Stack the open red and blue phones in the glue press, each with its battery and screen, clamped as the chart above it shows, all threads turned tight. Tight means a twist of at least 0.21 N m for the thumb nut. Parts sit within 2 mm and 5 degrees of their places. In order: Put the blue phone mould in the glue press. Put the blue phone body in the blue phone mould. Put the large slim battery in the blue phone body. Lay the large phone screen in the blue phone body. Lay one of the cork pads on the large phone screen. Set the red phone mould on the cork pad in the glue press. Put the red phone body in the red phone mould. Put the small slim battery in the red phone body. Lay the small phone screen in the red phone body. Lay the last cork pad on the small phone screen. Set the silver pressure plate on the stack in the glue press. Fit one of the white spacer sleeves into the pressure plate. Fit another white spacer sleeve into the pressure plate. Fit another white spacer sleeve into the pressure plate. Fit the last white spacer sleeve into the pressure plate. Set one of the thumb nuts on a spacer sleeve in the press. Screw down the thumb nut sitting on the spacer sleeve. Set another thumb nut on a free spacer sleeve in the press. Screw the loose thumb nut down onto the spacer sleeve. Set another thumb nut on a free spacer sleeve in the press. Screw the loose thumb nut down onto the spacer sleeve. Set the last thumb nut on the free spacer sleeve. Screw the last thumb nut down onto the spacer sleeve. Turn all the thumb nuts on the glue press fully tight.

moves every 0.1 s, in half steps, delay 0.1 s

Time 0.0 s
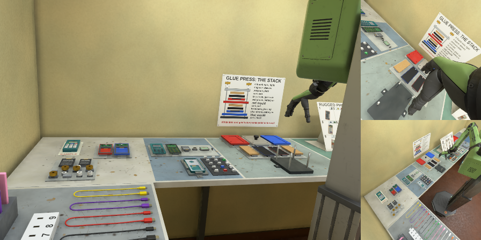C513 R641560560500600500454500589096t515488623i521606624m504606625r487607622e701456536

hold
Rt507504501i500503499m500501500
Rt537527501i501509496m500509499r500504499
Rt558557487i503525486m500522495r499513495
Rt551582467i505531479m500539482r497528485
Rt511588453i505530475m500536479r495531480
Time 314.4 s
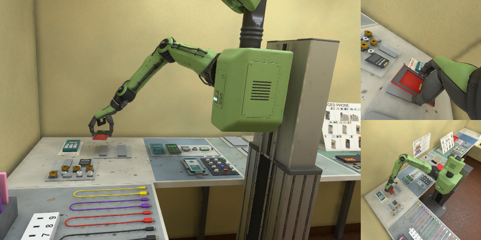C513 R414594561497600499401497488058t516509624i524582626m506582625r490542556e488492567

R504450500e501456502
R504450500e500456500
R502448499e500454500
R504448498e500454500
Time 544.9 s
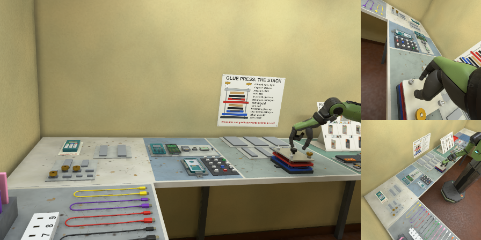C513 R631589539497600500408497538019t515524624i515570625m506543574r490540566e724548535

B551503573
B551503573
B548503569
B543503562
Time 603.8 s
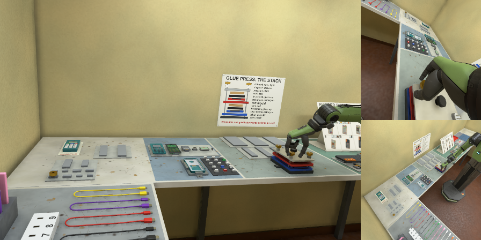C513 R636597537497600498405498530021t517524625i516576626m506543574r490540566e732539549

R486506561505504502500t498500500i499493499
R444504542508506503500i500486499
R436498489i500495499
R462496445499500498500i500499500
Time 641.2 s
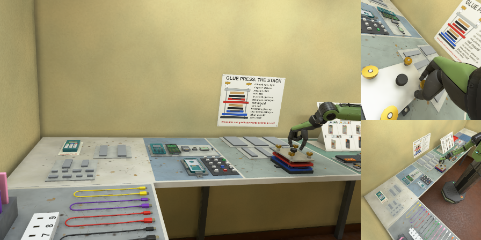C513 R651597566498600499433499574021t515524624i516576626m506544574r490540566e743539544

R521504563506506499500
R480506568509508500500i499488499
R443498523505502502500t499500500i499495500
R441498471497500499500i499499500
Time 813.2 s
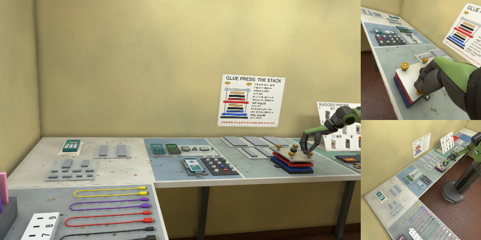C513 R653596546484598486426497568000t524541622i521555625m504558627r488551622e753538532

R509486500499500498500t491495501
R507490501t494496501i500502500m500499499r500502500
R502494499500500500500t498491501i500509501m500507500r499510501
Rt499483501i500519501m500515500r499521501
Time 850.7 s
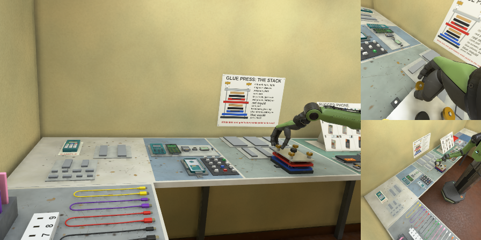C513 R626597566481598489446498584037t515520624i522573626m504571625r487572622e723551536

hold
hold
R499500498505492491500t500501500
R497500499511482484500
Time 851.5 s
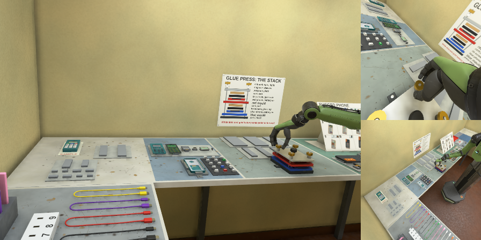C513 R627598566496600498431498572036t515521624i521572625m504572625r487573622e719552535

R499500498519466485500
R499500498520464487500t500503500i500497500m500497500r500496500
R499498498520464487500t500504500m500496500
R501498497521464488500t500501500i500499500m500500501
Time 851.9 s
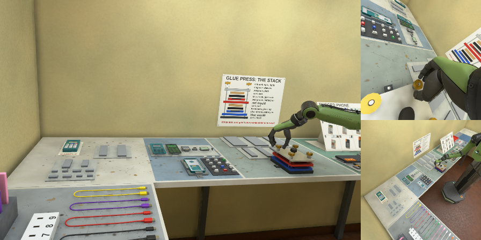C513 R627598567505599513414498552034t515522624i521571625m504571625r487571622e718553534

R499498498522462490500t500506499i500498500m500499500
R501500497521464493500t499501500m500499500
R499500498514478496500t500507499i500496499m500497499
R500500500t500499501i500499500m500499500
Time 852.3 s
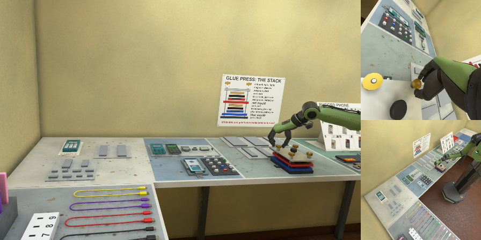C513 R627597567507595529404498528028t515526624i521568625m504569625r487569622e720553533

Rt501506499i500497500m500498500
Rt500506499i500497500m500498500r500495500
Rt500498501i500501501m500500501r500500499
Rt500496501m500501500
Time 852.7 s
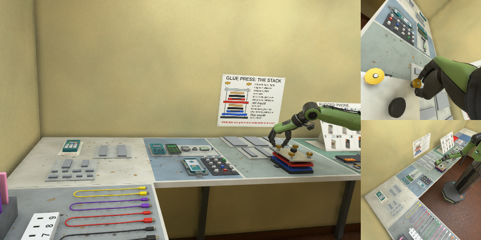C513 R627597567507595530404498527023t515529624i521567625m504567625r487566622e720553533

Rt500495501i500502500r500503500
Rt500498500m500501500
R502500499
R505500498
R511500495501498497500
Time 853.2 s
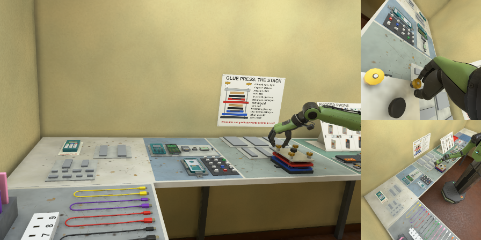C513 R627597567507595530404498527029t515525624i521568625m504568625r487569622e720553533

R515500495
R518502496i500498500
R519502498i500495500
R521504497i500492499
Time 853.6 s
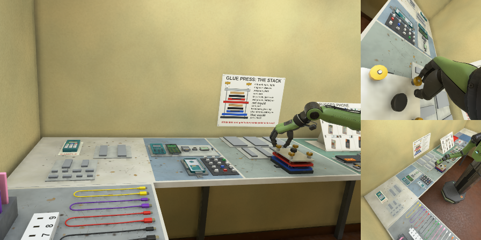C513 R630597567507595530403499526032t515525624i521575626m504568625r487569622e723552534

R523504498500502500500i500489499
R523506498i500486498
R519506498i500482497
Ri500478496
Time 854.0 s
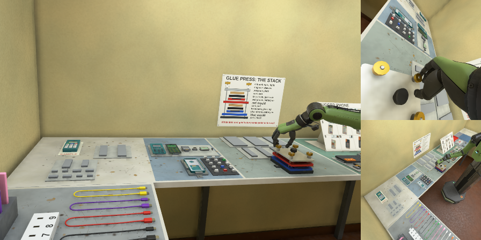C513 R632597567506595530404497527035t515525624i521581627m504568625r487569622e726551535

Ri500475496
Ri500473495
Ri499472494
Ri499470493
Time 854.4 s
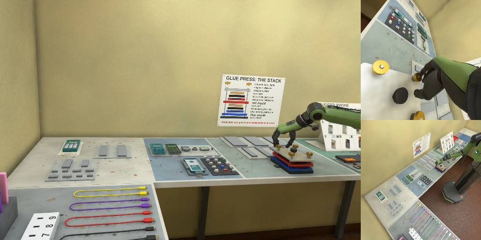C513 R632597567506595530404497527034t515525624i522580627m504568625r487569622e726551535

Ri499469492
Ri500468491
Ri500467490
Ri500467489
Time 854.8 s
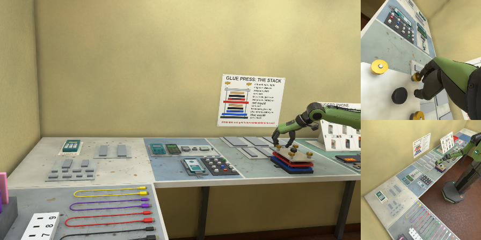C513 R632597568506595530404497527033t515525624i521576626m504568625r487569622e726551535

Ri499467489
Ri499468488
Ri499468488
hold
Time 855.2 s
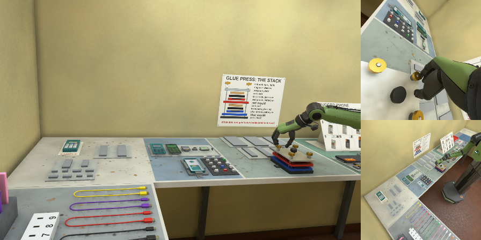C513 R632597569506595531404498528030t515525624i521571626m504568625r487569622e726551536

R516504477i498469488
R522504475
R525504473
R526504475
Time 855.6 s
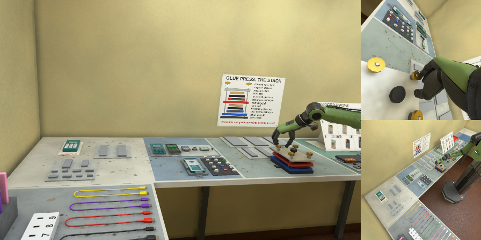C513 R633597569506595531404498528029t515525624i519570625m504568625r487569622e727550536

R526504475498496496500
R520500480i501496499
R508502492i501519509
Ri501522509
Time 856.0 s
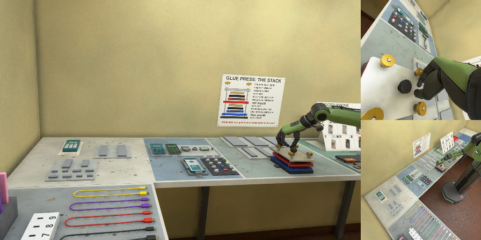C513 R638598566507595530404499527017t515525624i520545617m504568625r487569622e730550535

Ri501519506
R499500498500500500500i500512503
Ri500513503
Ri500513502
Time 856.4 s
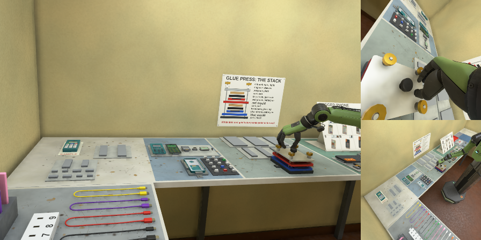C513 R638598565507595530404499526025t515525624i521561624m504568625r487569622e730549535

Ri501513502
Ri501514502
Ri501515502
R495498502i501516502
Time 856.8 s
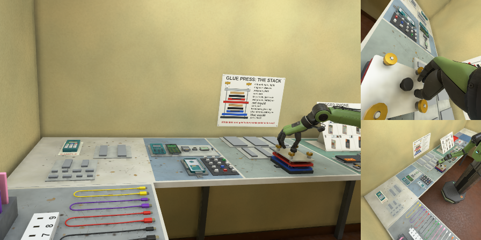C513 R638598565507595530403499526026t515525624i520563624m504568625r487569622e731549535

R496492502i501516502
R498484501501502502500i501516502
R498482501
R495480502500502500500i501510501
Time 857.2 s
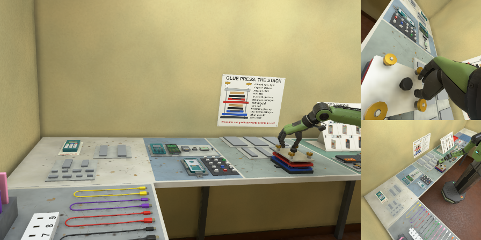C513 R639596565507595530404499527031t515525624i521572626m504568625r487569622e732549536

R489480500500504500500i501507501
R479480503i500505501
R471488504i500501500
R465494505i499492499
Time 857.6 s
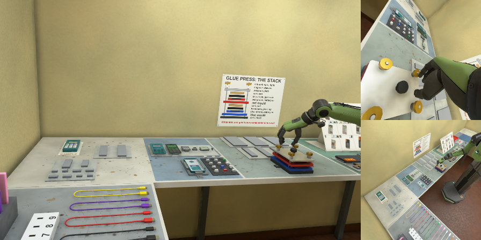C513 R636592566507595530404498528034t515525624i522579627m504568625r487569622e728550536

R463500506i499491499
R466504507i500492499
R474510505500498500500
R483514501
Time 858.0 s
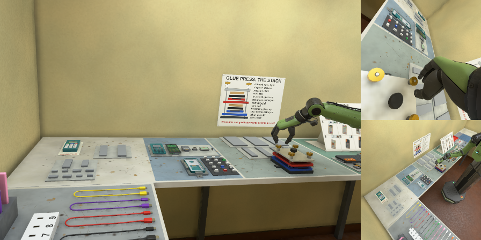C513 R629593567508595530404499528029t515525624i521569626m504568625r487569622e720553534

R494516501500496500500
R498516501
R500516500
R500510500
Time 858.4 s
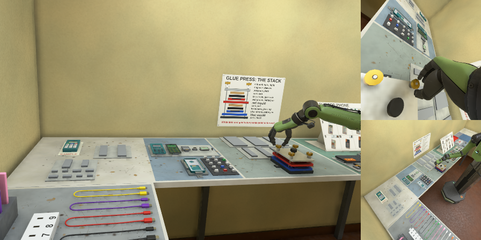C513 R627596567507595530404499526029t515525624i521568625m504568625r487569622e719553533

hold
hold
hold
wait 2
R505500498
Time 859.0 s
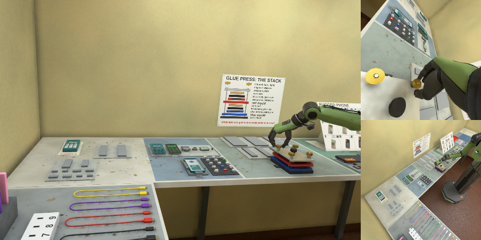C513 R627597567507595530404499526029t515525624i521568625m504568625r487569622e719553533

R513500494
R517500494
R520502496500498500500
R522502495i499495499
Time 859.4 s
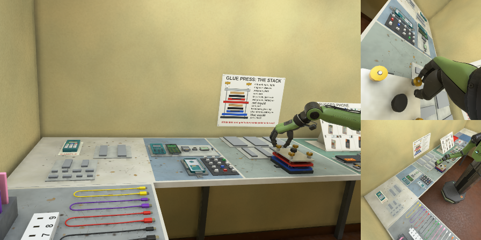C513 R630597566506595530403498526032t515525624i522575626m504568625r487569622e723552533

R524504494i499491499
R525504493i499487498
R525506493i499483497
R527506492i499479497m500497499
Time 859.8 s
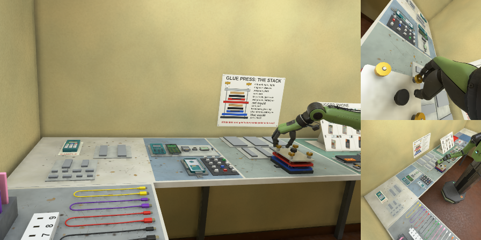C513 R632597566505595531403497525038t515525624i521583627m504572626r487569622e726551534

R529506491i499475496m500495499
Ri499470495m501495498
Ri499465494
Ri499461492
R521506493i499458490
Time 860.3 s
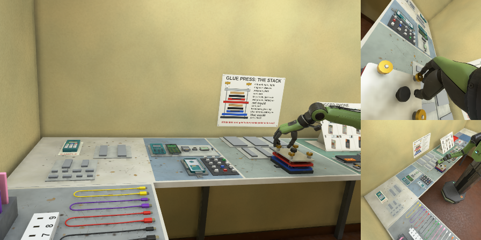C513 R633597565505595530403497525037t515525624i521587626m504567624r487569622e728551534

Ri499455488m500499500
Ri499453487
Rm500501501
hold
R525506493500500496500
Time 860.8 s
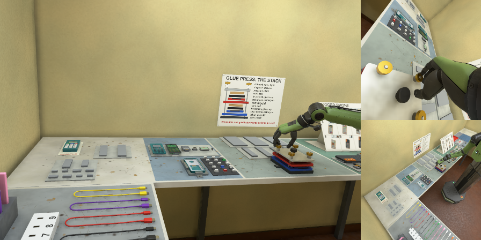C513 R633597565505595530403497525036t515525624i518586626m504566625r487569622e728551534

Rm501502501
Rm501503501
hold
Rm501504501
hold
hold
Rm501504501
Rm501505501
hold
hold
Rm500506502
hold
hold
Rm501506502
Rm501507502
hold
hold
hold
Rm501508502
hold
hold
hold
Rm500509502
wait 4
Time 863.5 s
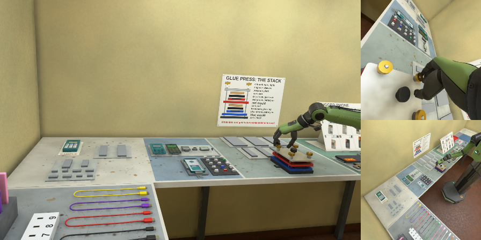C513 R633597565505595531403497525037t515525624i518586626m504568625r487569622e728551534

Rm501509503
hold
Rm501510503
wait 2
R530508493
R535510491
R540512491499500494500m500510502
R542512492m500508502
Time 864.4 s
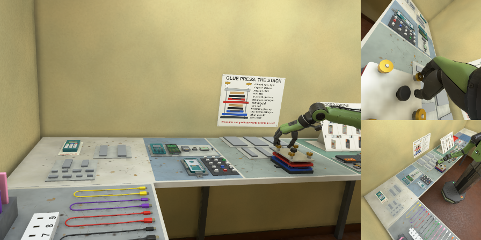C513 R634597565505595531403497525041t515525624i518590625m504571626r487569622e729550534

R542514492i503451489
R542514492i504450490m500503501
R542512492i502449491m501500500
R541514488m500493498
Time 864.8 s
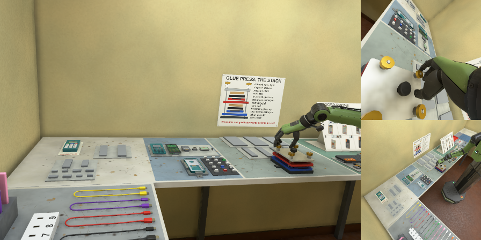C513 R637597565504595530403497525045t515525624i540591624m504577627r487569622e732549535

Ri482452491m500492498
Ri496500501m500493498
Ri500517507
R495500498i500520508
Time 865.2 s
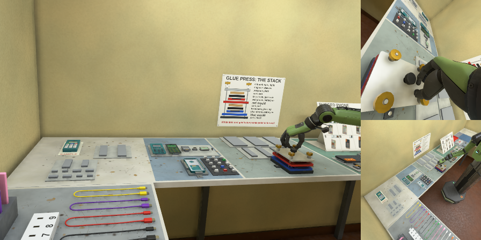C513 R641599565507595530403499525022t515525624i523554621m504569625r487569622e734548535

R498498495500498500500i499514504
R501498497i498507502
R503500501500500500500
hold
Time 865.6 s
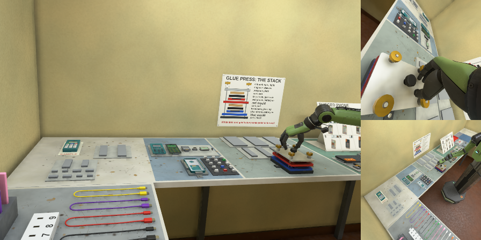C513 R641599564507595531403499524028t515525624i521568625m504568625r487569622e734548535

hold
R502492499501502502500
R502484499
R499476498501502502500
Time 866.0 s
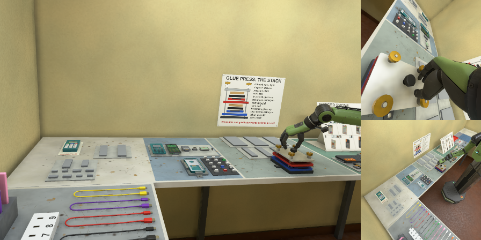C513 R641597564507595530403499525029t515525624i521568625m504568625r487569622e735548536

R494472496498506501500
R485472491491516504500
R476474486484528507500
R470480487478536510500
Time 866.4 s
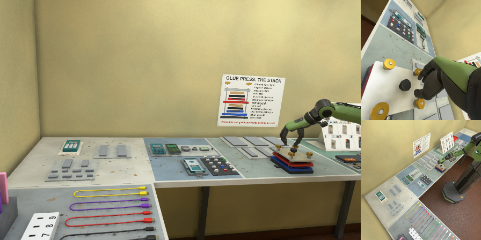C513 R638592562507597523407498536029t515525624i521568625m504568625r487569622e731549536

R465486491474540511500
R465494496475540513500
R465498500476538515500
R467500504478538519500
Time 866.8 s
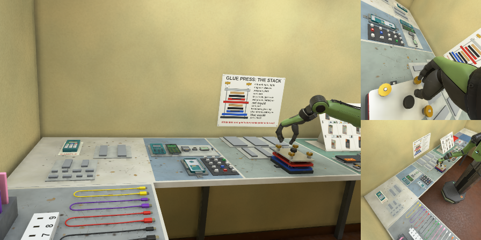C513 R631590560501600504421498561029t515525624i521568625m504568625r487569622e723552534

R471500509480534518500
R482500508490520511500
R493500503495508504500
hold
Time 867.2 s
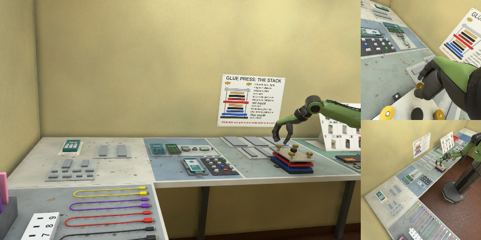C513 R626590561492600495433498574029t515525624i521568625m504568625r487569622e720553534

hold
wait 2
R503500501
hold
hold
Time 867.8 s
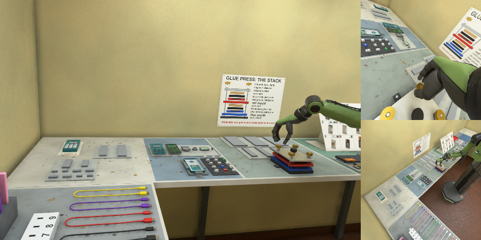C513 R627590561492600495433498574029t515525624i521568625m504568625r487569622e720553534

hold
Rt500499500i500502500
Rt500491502i499511502m500492496r500495497
Rt500478502i497524502m501479478r501479484
Rt500472500i495532499m502477462r502473467
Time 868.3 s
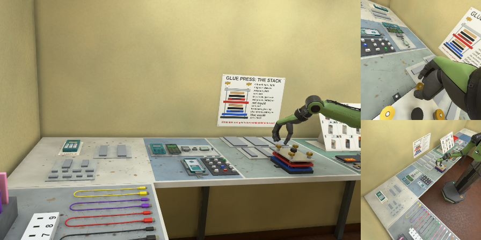C513 R627590561492600495433498574038t515516626i520580628m505559618r487561617e720553534

Rt500472497i495523497m501486461r503477454
Ri497514496m501497474r501492463
Rm501499489r501498481
Rm500499494r500499494
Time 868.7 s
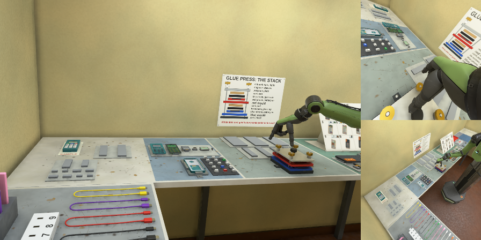C513 R627590561492600495433498574069t515489623i516602625m506545578r490540570e720553534

Rm500499496r500500496
Rt500499500
hold
R502498490500496500500t500508501i499492500
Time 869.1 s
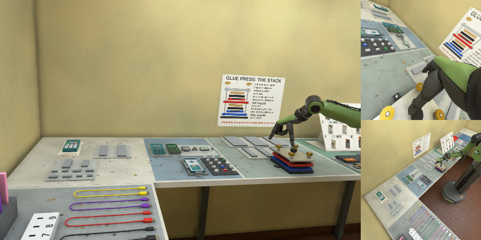C513 R627590561492600495433498574071t515488623i516602625m506544574r490540566e720553534

R507498477500492500500t500513501i499488500
R510498474500490500500t500515501
R506500484i500489500
Ri500487500
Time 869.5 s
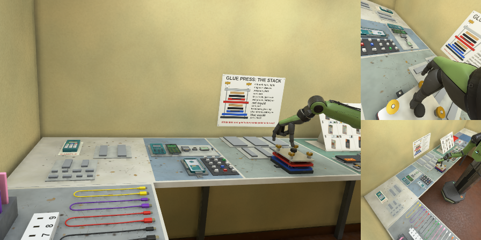C513 R628590557492600495429498570048t515504626i515589625m506544574r490540566e722553532

Rt500503498i500487500
Rt500509500i500495500
Rt500512500i500497500
Rt500502500i500497500
